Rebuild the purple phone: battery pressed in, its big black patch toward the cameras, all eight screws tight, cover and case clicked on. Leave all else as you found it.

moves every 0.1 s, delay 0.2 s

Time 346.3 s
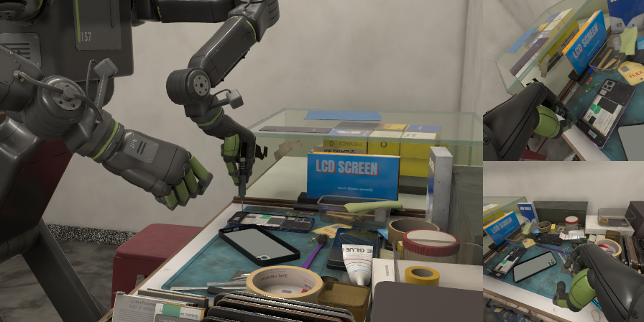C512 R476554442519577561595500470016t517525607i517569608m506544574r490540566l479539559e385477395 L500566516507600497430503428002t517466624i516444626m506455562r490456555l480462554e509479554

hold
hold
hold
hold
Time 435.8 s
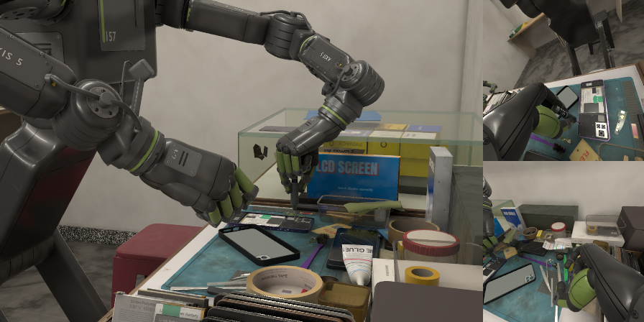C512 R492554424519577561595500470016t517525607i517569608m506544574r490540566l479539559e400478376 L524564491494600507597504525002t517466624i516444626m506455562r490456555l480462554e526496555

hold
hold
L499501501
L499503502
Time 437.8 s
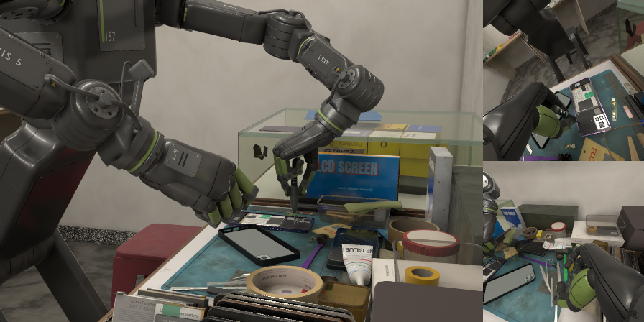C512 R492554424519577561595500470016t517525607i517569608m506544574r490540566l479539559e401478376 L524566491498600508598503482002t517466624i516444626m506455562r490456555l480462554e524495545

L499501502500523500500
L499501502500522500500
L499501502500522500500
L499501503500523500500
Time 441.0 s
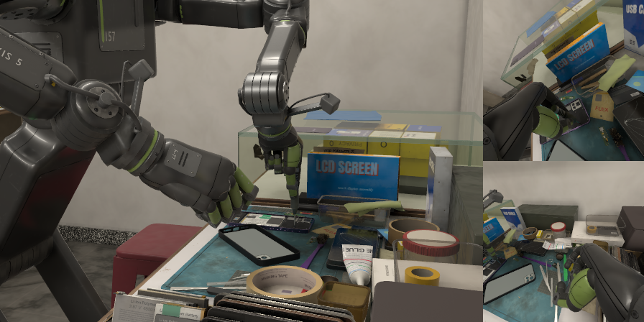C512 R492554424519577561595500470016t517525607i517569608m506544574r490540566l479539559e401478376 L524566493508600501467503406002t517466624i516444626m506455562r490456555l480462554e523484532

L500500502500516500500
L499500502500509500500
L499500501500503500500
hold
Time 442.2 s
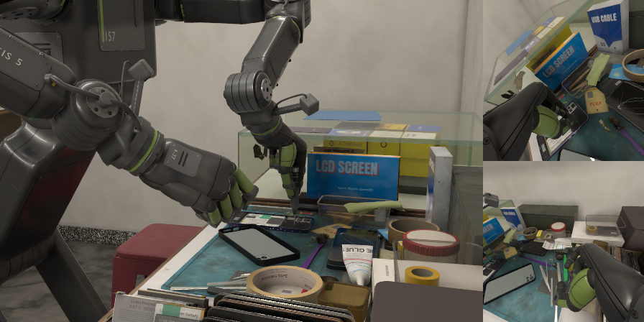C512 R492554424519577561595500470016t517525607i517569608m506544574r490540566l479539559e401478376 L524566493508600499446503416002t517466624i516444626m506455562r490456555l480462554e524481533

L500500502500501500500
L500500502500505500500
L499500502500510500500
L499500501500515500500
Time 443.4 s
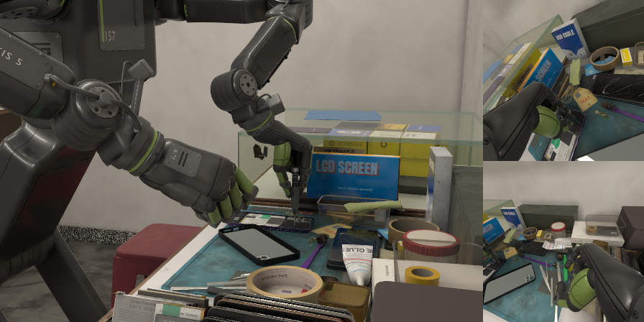C512 R492554424519577561595500470016t517525607i517569608m506544574r490540566l479539559e401477376 L524566493506600495411504455002t517466624i516444626m506455562r490456555l480462554e526481543

hold
hold
hold
hold
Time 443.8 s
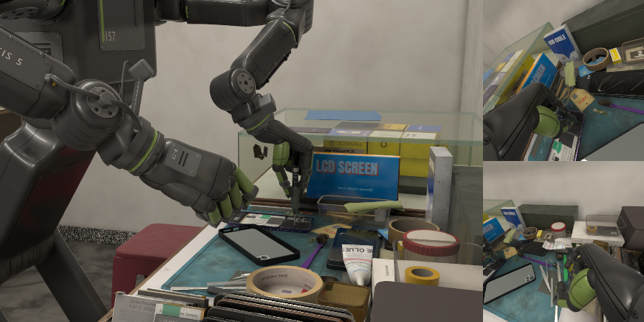C512 R492554424519577561595500470016t517525607i517569608m506544574r490540566l479539559e401478376 L524566493506600495408504462002t517466624i516444626m506455562r490456555l480462554e527482545

L499500502500505500500
L499500502500511500500
L499499502500515500500
L500499501500517500500
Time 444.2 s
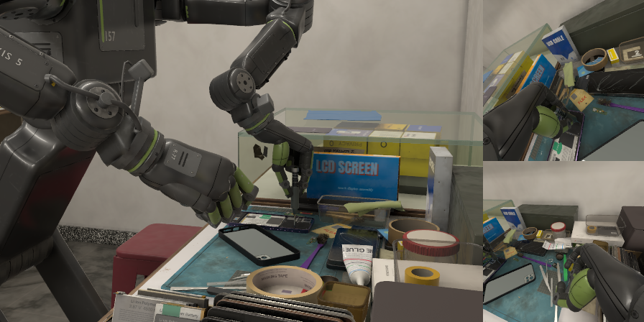C512 R492554424519577561595500470016t517525607i517569608m506544574r490540566l479539559e401477376 L524566493506600494405504469002t517466624i516444626m506455562r490456555l480462554e527481547

L500500501500518500500
L500500501500519500500
L500499501500519500500
L500499501500518500500
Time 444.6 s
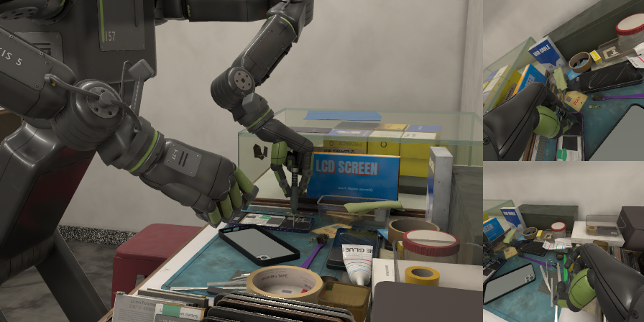C512 R492554424519577561595500470016t517525607i517569608m506544574r490540566l479539559e401477376 L524566493504600493400504492002t517466624i516444626m506455562r490456555l480462554e528478550

L501500501499516500500
L500500501499513500500
L500500501500508500500
hold
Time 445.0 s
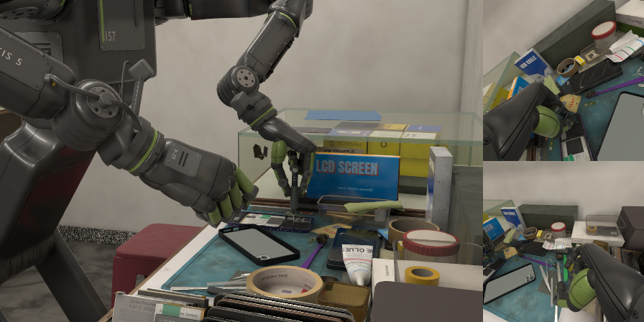C512 R492554424519577561595500470016t517525607i517569608m506544574r490540566l479539559e401477376 L525566493502600492402504519002t517466624i516444626m506455562r490456555l480462554e528474556

hold
hold
hold
hold
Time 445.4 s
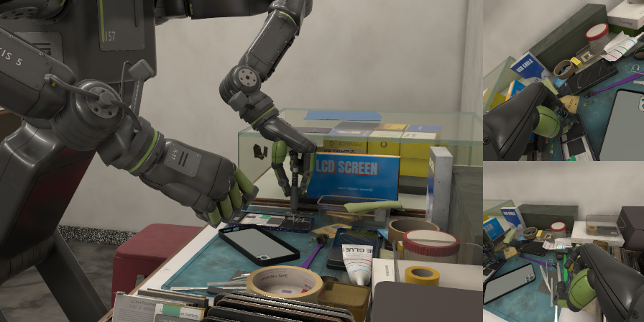C512 R492554424519577561595500470016t517525607i517569608m506544574r490540566l479539559e401477376 L525566493502600492403503522002t517466624i516444626m506455562r490456555l480462554e528474556

hold
hold
hold
L500497501
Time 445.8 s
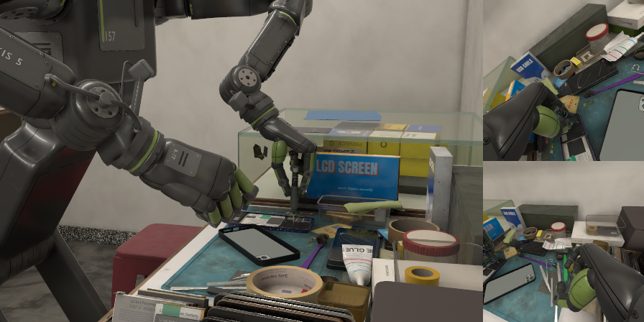C512 R492554424519577561595500470016t517525607i517569608m506544574r490540566l479539559e401477376 L525566493502600492403503522002t517466624i516444626m506455562r490456555l480462554e528474556

L500495501
L500493501
L499493501500498500500
L499495501500492500500
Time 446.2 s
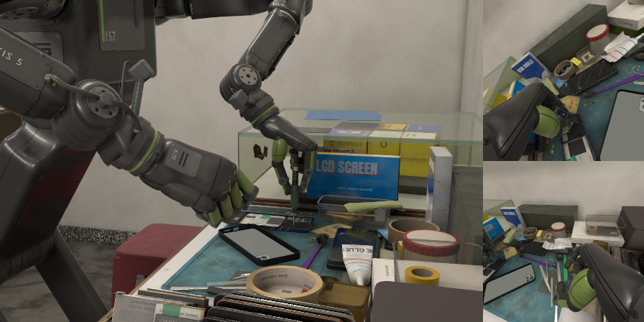C512 R492554424519577561595500470016t517525607i517569608m506544574r490540566l479539559e401477376 L525565493502600492402503522002t517466624i516444626m506455562r490456555l480462554e528473557

L500497501500484500500
L499499501500475500500
L499499501500466500500
L498499501500457500500
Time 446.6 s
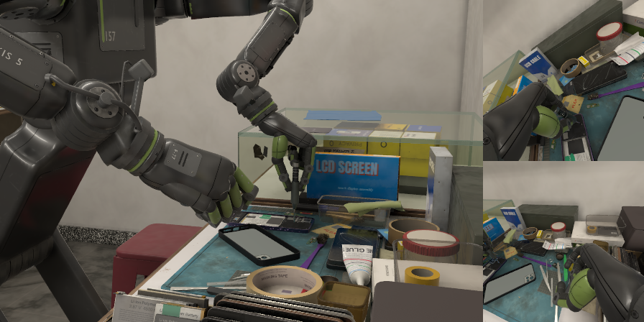C512 R492554424519577561595500470016t517525607i517569608m506544574r490540566l479539559e401478376 L525564493503600492400503505002t517466624i516444626m506455562r490456555l480462554e528473555

L498498501500450500500
L497498500500446500500
L497499500500445500500e492521474
L497499501501446500500e492504472
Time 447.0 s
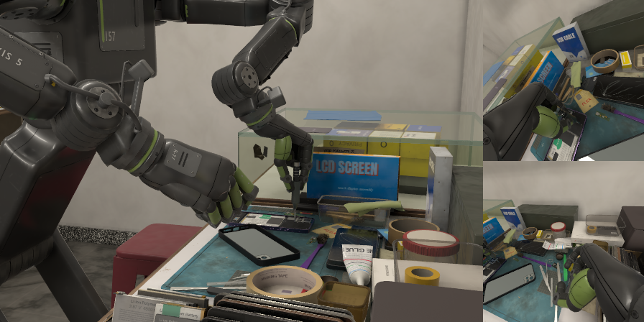C512 R492554424519577561595500470016t517525607i517569608m506544574r490540566l479539559e401478376 L525564493507600496419503442002t517466624i516444626m506455562r490456555l480462554e527482545

L498498500500446500500e493499475
L499498499500446499500e495498482
L498500500500446500500
L499499499499446500500e498511500
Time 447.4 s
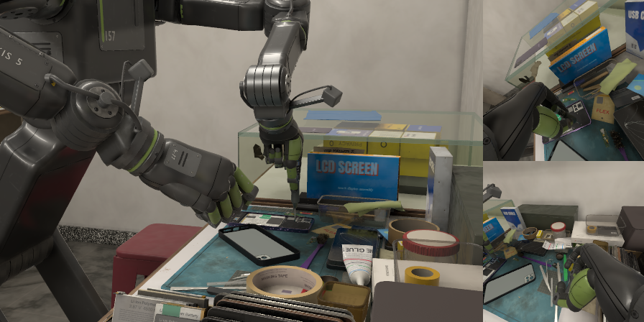C512 R492554424519577561595500470016t517525607i517569608m506544574r490540566l479539559e401477376 L524563493508600503487504401002t517466624i516444626m506455562r490456555l480462554e523487534

L500500500499446500500
L500500500500445500500
L500501500500446500500
L501501500500446500500
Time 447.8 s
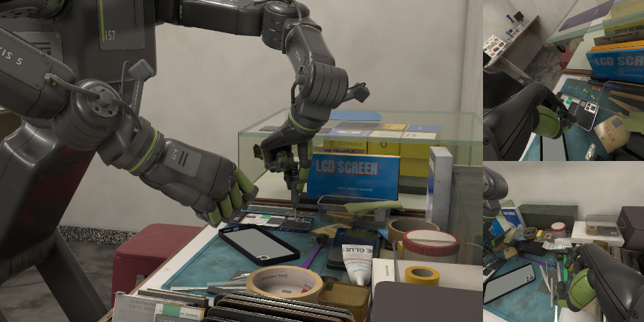C512 R492554424519577561595500470016t517525607i517569608m506544574r490540566l479539559e401477376 L523564492504600508563503422002t517466624i516444626m506455562r490456555l480462554e523490534

L501500501499447499500
L500500501499453499500
L500499501500461500500
L500500501500471500500
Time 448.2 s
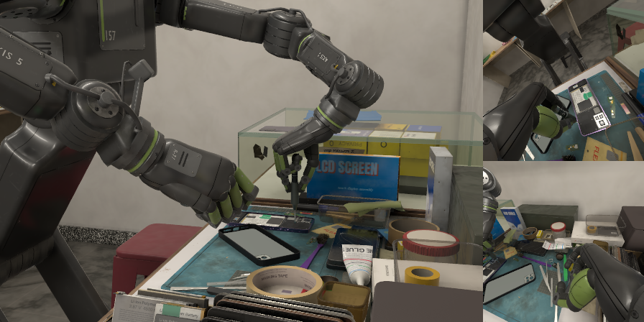C512 R492554424519577561595500470016t517525607i517569608m506544574r490540566l479539559e401477376 L524564491497600508600503498002t517466624i516444626m506455562r490456555l480462554e525495549

L500499501499479500500
L499499501499489500500
hold
hold
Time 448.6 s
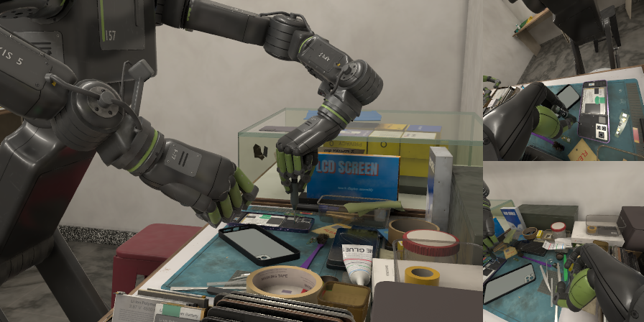C512 R492554424519577561595500470016t517525607i517569608m506544574r490540566l479539559e401477376 L524564491494600506595504530002t517466624i516444626m506455562r490456555l480462554e525496557

hold
L500501501
L500503501
L499503501
L499502501
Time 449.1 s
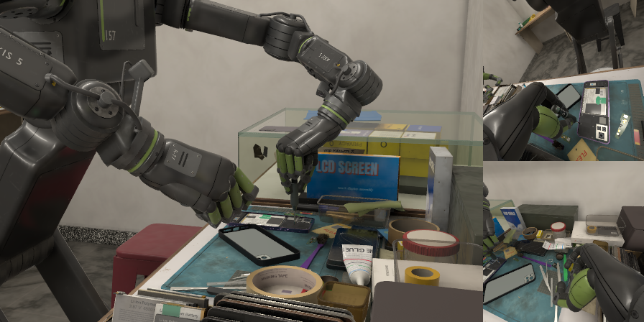C512 R492554424519577561595500470016t517525607i517569608m506544574r490540566l479539559e401477376 L524565491494600506595504530002t517466624i516444626m506455562r490456555l480462554e525497558

L499502501
hold
L499501501
hold
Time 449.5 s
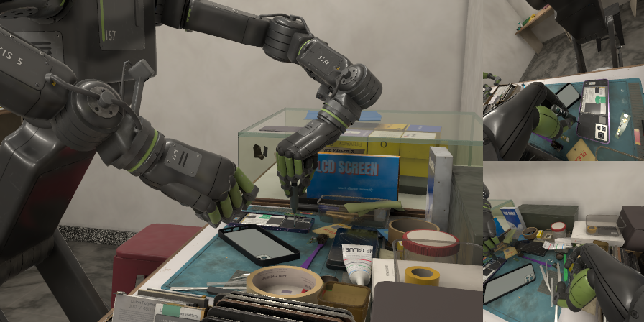C512 R492554424519577561595500470016t517525607i517569608m506544574r490540566l479539559e401477376 L524566491494600506595504530002t517466624i516444626m506455562r490456555l480462554e525497558

L500501502
L500501502
hold
hold
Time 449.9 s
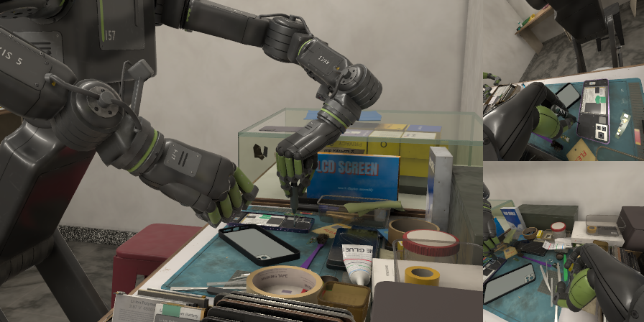C512 R492554424519577561595500470016t517525607i517569608m506544574r490540566l479539559e401477376 L524566491494600506595504530002t517466624i516444626m506455562r490456555l480462554e525497558

L499501502500506500500
L499501502500513500500
L499501502500519500500
L498501502500521500500
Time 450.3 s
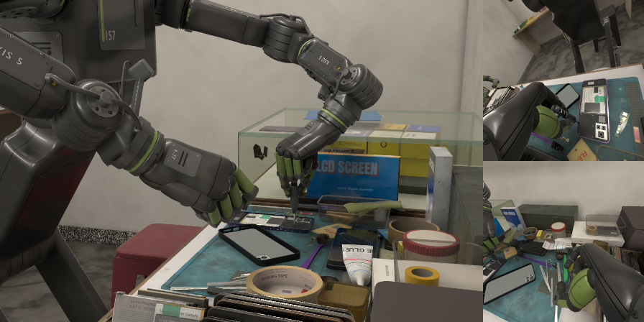C512 R492554424519577561595500470016t517525607i517569608m506544574r490540566l479539559e401477376 L524566491495600506598504522002t517466624i516444626m506455562r490456555l480462554e525497555

L498501502500522500500
L499501502500523500500
L499501502501523500500
L499501502501523499500
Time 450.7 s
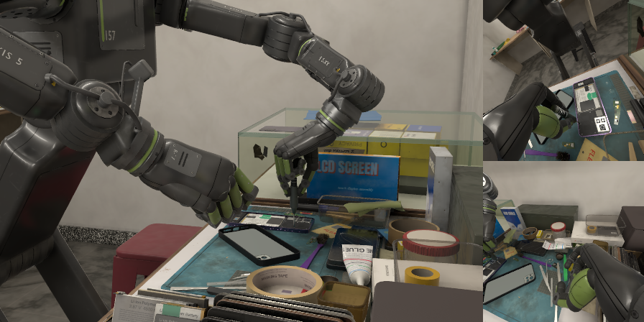C512 R492554424519577561595500470016t517525607i517569608m506544574r490540566l479539559e401477376 L523566491497600507599504490002t517466624i516444626m506455562r490456555l480462554e524497547

L499501502500523499500
L499501503500522500500
L499501503500522500500
L499501502500523500500
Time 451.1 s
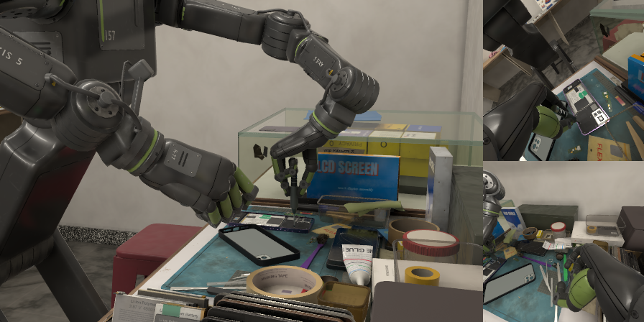C512 R492554424519577561595500470016t517525607i517569608m506544574r490540566l479539559e401477376 L523566491500600508592503462002t517466624i516444626m506455562r490456555l480462554e523496541

L500501502500523500500
L500501502500522500500
L499501503500519500500
L499501502501516500500
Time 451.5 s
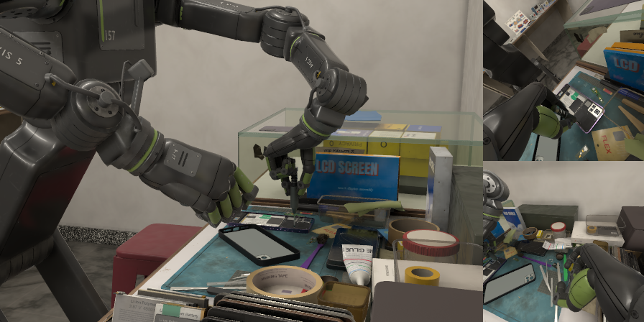C512 R492554424519577561595500470016t517525607i517569608m506544574r490540566l479539559e401477376 L523566492502600508575503434002t517466624i516444626m506455562r490456555l480462554e522494536

L500501502501510500500
hold
hold
hold
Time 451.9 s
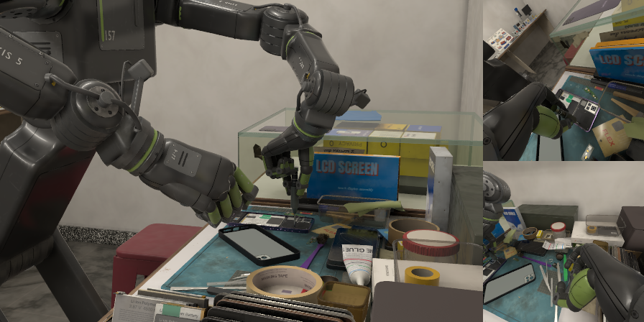C512 R492554424519577561595500470016t517525607i517569608m506544574r490540566l479539559e401477376 L523566492504600508561504421002t517466624i516444626m506455562r490456555l480462554e522493534

hold
hold
hold
L499501502499506500500
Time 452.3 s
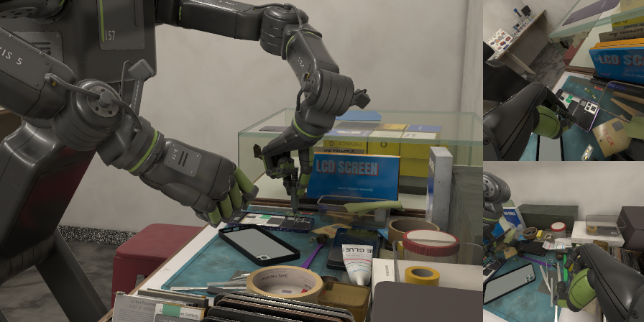C512 R492554424519577561595500470016t517525607i517569608m506544574r490540566l479539559e401477376 L523566492504600508561504421002t517466624i516444626m506455562r490456555l480462554e522493534

L499501502499513500500
L499501502500519500500
L499501502500521500500
L499501502500522500500
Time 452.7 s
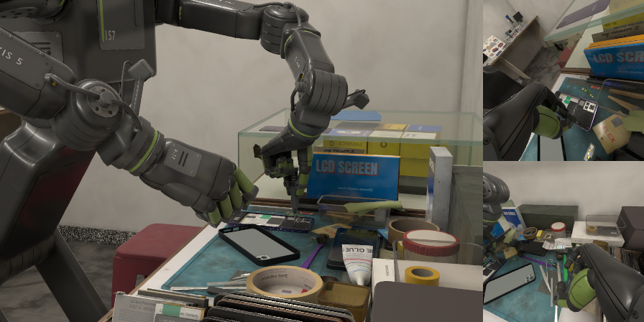C512 R492554424519577561595500470016t517525607i517569608m506544574r490540566l479539559e401477376 L523566492504600507551503414002t517466624i516444626m506455562r490456555l480462554e522493533

L499501502500523500500
L500501502500523500500
L500500502500522500500
L500501502500522500500
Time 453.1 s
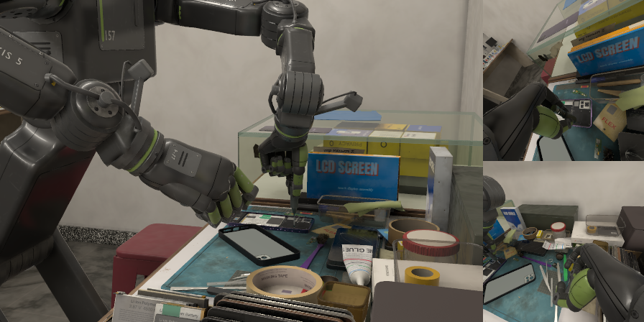C512 R492554424519577561595500470016t517525607i517569608m506544574r490540566l479539559e401477376 L523566492507600505516504401002t517466624i516444626m506455562r490456555l480462554e522489532

L500501502500522500500
L500500503500523500500
L500500503500523500500
L500501502500522500500
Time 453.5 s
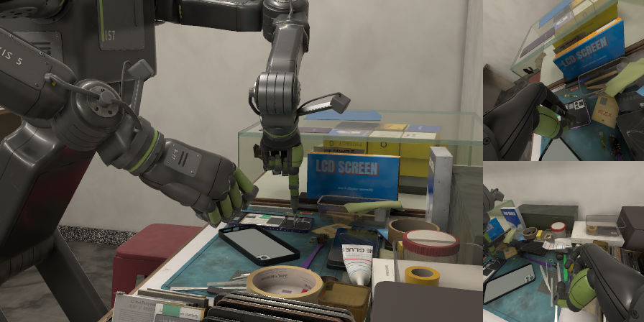C512 R492554424519577561595500470016t517525607i517569608m506544574r490540566l479539559e401477376 L524566493508600502484504401002t517466624i516444626m506455562r490456555l480462554e523486532

L500501502500522500500
L499500502500520500500
L499500502500517500500
L500501502500510500500
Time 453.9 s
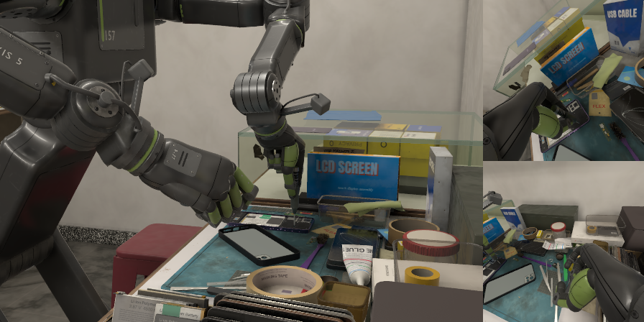C512 R492554424519577561595500470016t517525607i517569608m506544574r490540566l479539559e401477376 L524566493508600500454504411002t517466624i516444626m506455562r490456555l480462554e524483533

hold
hold
hold
hold
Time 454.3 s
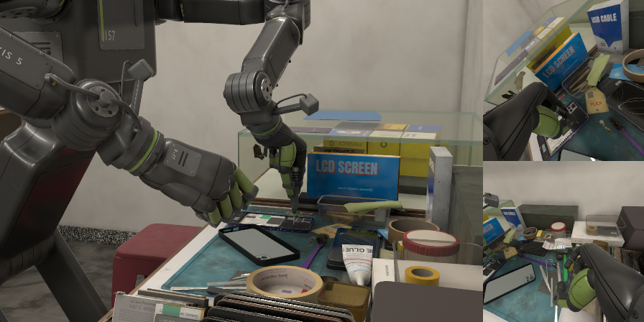C512 R492554424519577561595500470016t517525607i517569608m506544574r490540566l479539559e401477376 L524566493508600499446504416002t517466624i516444626m506455562r490456555l480462554e524482534

hold
hold
hold
hold
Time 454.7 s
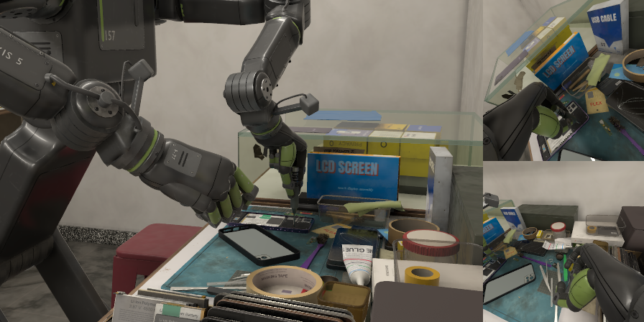C512 R492554424519577561595500470016t517525607i517569608m506544574r490540566l479539559e401477376 L524566493508600499446504416002t517466624i516444626m506455562r490456555l480462554e524482534

hold
hold
L500500502500505500500
L500500502500511500500
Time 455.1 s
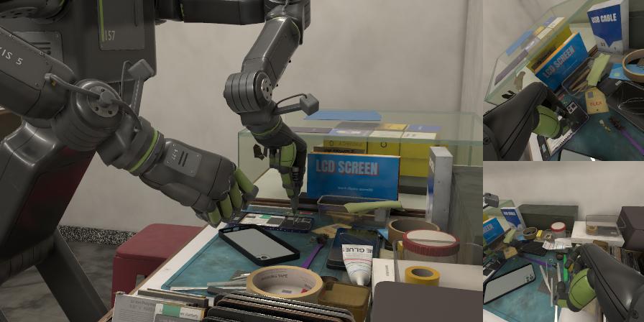C512 R492554424519577561595500470016t517525607i517569608m506544574r490540566l479539559e401477376 L524566493508600499446504416002t517466624i516444626m506455562r490456555l480462554e524482534

L500500502500515500500
L500500502500517500500
L500501502500519500500e503499508
L500500502500519500500e503505512
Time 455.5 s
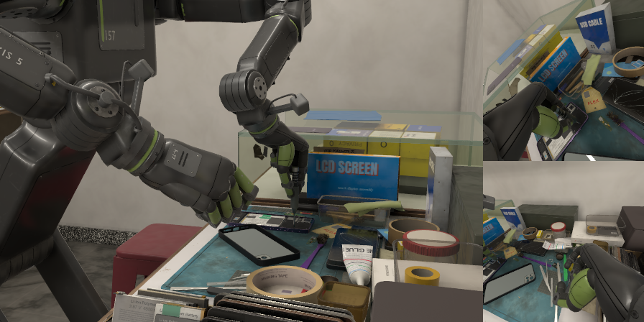C512 R492554424519577561595500470016t517525607i517569608m506544574r490540566l479539559e401477376 L524566493508600498433504426002t517466624i516444626m506455562r490456555l480462554e524480535

L500500502500519500500e504508516
L500501502500518500500e503507516
L500500501499516500500
L500500501499514500500e502503512
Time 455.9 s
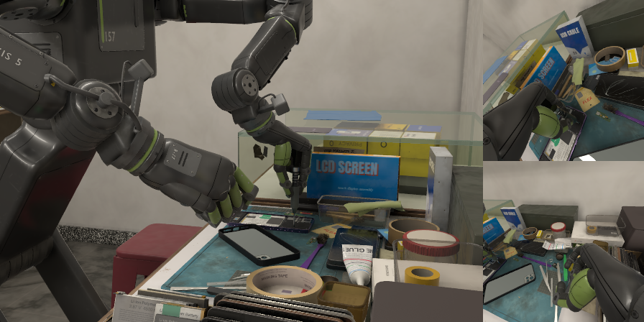C512 R492554424519577561595500470016t517525607i517569608m506544574r490540566l479539559e401478376 L524566493507600496414504450002t517466624i516444626m506455562r490456555l480462554e526481542

L500500501500508500500
hold
hold
hold
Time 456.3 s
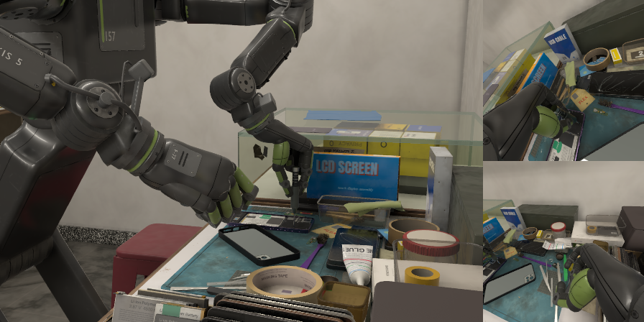C512 R492554424519577561595500470016t517525607i517569608m506544574r490540566l479539559e401477376 L524566493506600494408503461002t517466624i516444626m506455562r490456555l480462554e527482545

hold
hold
hold
hold
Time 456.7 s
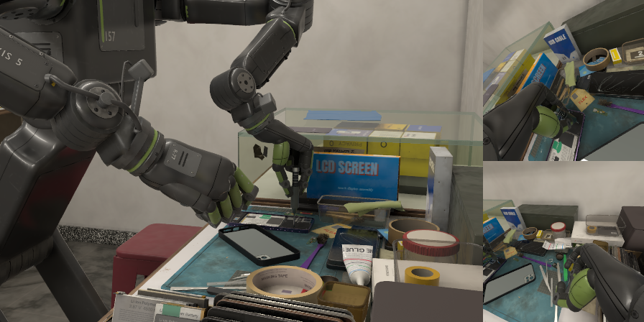C512 R492554424519577561595500470016t517525607i517569608m506544574r490540566l479539559e401477376 L524566493506600494408503462002t517466624i516444626m506455562r490456555l480462554e527482545

hold
L500500502500505500500e501505508
L500500501500511500500e501508513
L500500501500515500500
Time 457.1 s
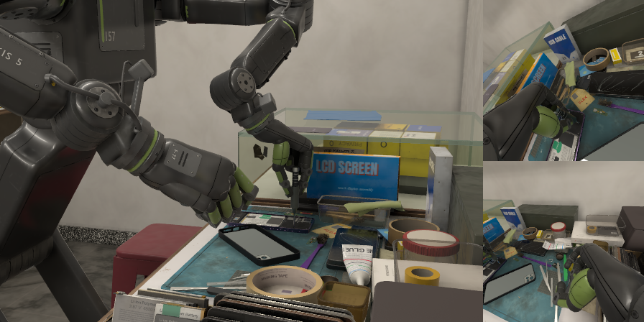C512 R492554424519577561595500470016t517525607i517569608m506544574r490540566l479539559e401477376 L524566493506600494407503462002t517466624i516444626m506455562r490456555l480462554e527482545

L500500501500518500500
L500500501500519499500
L500500501500519499500
L500500501500518500500
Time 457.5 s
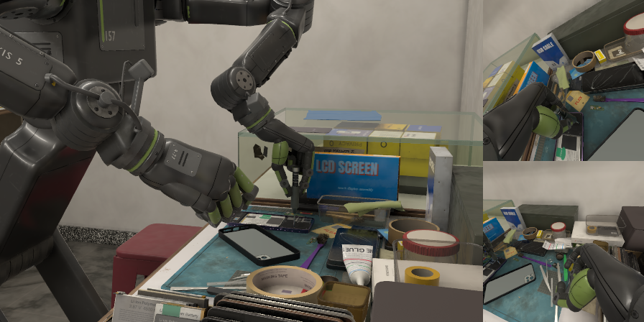C512 R492554424519577561595500470016t517525607i517569608m506544574r490540566l479539559e401477376 L525566493505600493401503485002t517466624i516444626m506455562r490456555l480462554e527482550

L500500502500518501500
L501500501499516500500
L500500501499513500500
L500500501500508500500
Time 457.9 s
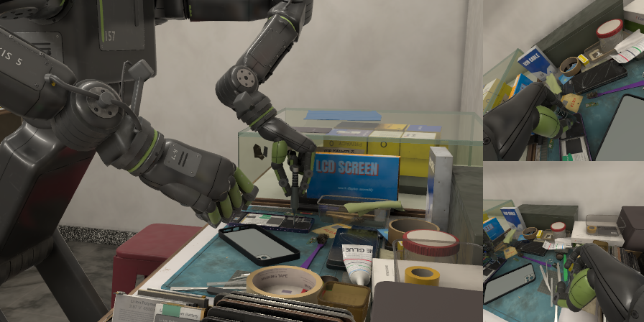C512 R492554424519577561595500470016t517525607i517569608m506544574r490540566l479539559e401477376 L525566493503600493401503512002t517466624i516444626m506455562r490456555l480462554e528478556

hold
hold
hold
hold
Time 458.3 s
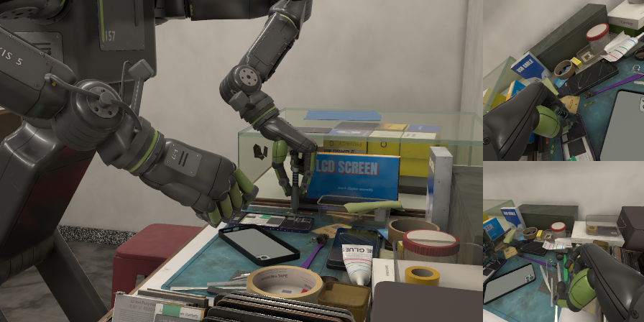C512 R492554424519577561595500470016t517525607i517569608m506544574r490540566l479539559e401477376 L525566493502600492403504522002t517466624i516444626m506455562r490456555l480462554e528476558

hold
hold
hold
hold
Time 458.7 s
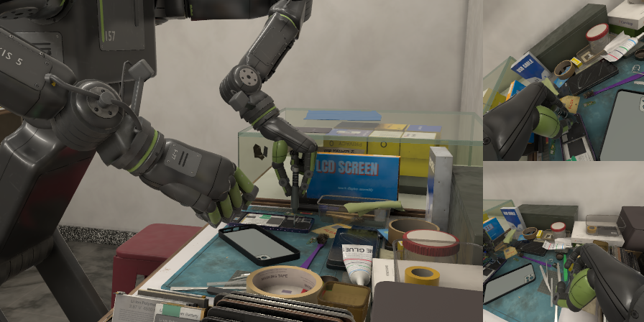C512 R492554424519577561595500470016t517525607i517569608m506544574r490540566l479539559e401477376 L525566493502600492403504522002t517466624i516444626m506455562r490456555l480462554e528476559

hold
L499498501
L499496501
L500494501
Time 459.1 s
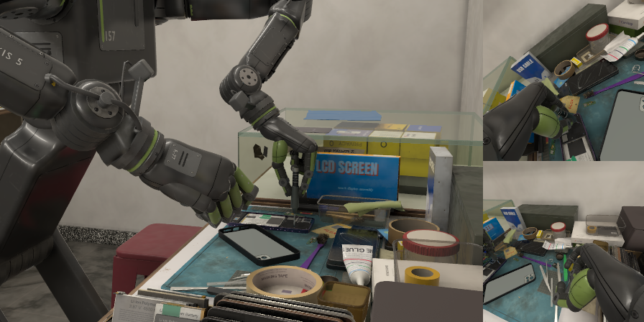C512 R492554424519577561595500470016t517525607i517569608m506544574r490540566l479539559e401477376 L525566493502600492402503522002t517466624i516444626m506455562r490456555l480462554e528476559

L500492501500498500500
L500494501500492500500
L500497501500485500500
L499499500500475500500
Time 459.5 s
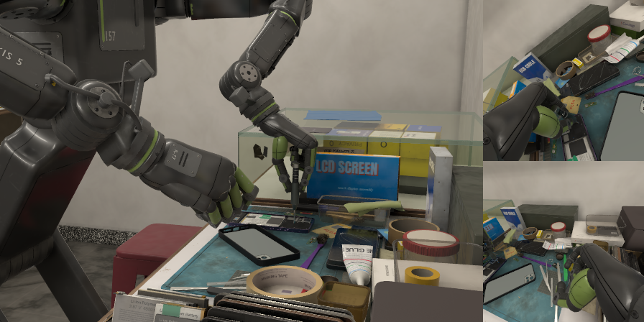C512 R492554424519577561595500470016t517525607i517569608m506544574r490540566l479539559e401477376 L525564493502600492402503519002t517466624i516444626m506455562r490456555l480462554e528475559

L499499501500466500500
L498499501500457500500
L497498501500450499500
L497498500500446499500
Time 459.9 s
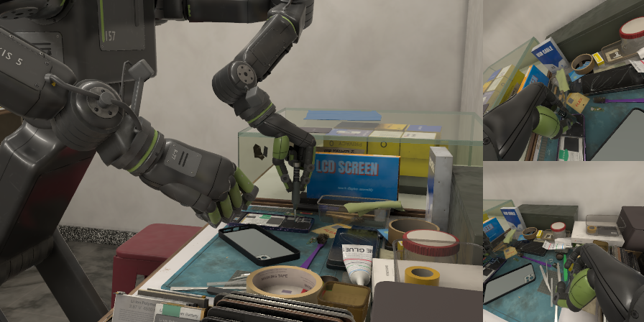C512 R492554424519577561595500470016t517525607i517569608m506544574r490540566l479539559e401477376 L525564493505600494403503478002t517466624i516444626m506455562r490456555l480462554e528480552

L497499501500446500500e492512471
L498499501500445500500e493497470
L499498499500446500500e494492474
L498499499500446500500e494494479
